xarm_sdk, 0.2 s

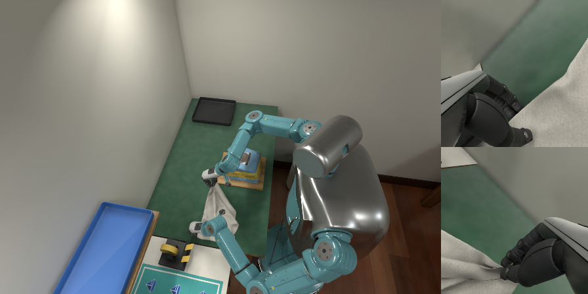R 521 -145 98, 0 -1 -100, 100 -9 0, 0, tips 15 37 125, 23 49 125, 5 49 127. L 555 81 16, -2 0 -100, -99 14 2, 29, tips 15 -24 125, 21 -68 126, 4 -68 126. Base. Camera 356 466 1195, 10 -61 -78, -99 -9 -5
right.set_servo_cartesian([521.5, -145.3, 98.4, -179.9, 0.4, 85.1])
right.set_gripper_position(0)
right.move_thumb(15.2, 37.1, 125.3)
right.move_index(23.1, 49.1, 125.3)
right.move_middle(4.7, 48.9, 126.7)
left.set_servo_cartesian([554.8, 80.8, 15.9, 179.0, -0.1, -98.2])
left.set_gripper_position(258)
left.move_thumb(14.7, -24.1, 125.0)
left.move_index(21.1, -68.3, 125.5)
left.move_middle(4.2, -68.1, 125.6)
base.move(0.0, 0.0, 0.0)

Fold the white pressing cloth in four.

right.set_servo_cartesian([521.8, -145.3, 98.4, -179.9, 0.4, 85.1])
right.move_thumb(17.3, 58.1, 117.6)
right.move_index(19.4, 38.3, 120.9)
right.move_middle(4.9, 41.0, 122.6)
left.set_servo_cartesian([554.8, 81.6, 12.7, 179.2, 0.0, -98.1])
left.set_gripper_position(165)
left.move_thumb(15.4, -30.6, 123.4)
left.move_index(21.0, -65.1, 124.6)
left.move_middle(4.2, -66.6, 125.0)
base.move(0.0, -0.1, 0.0)
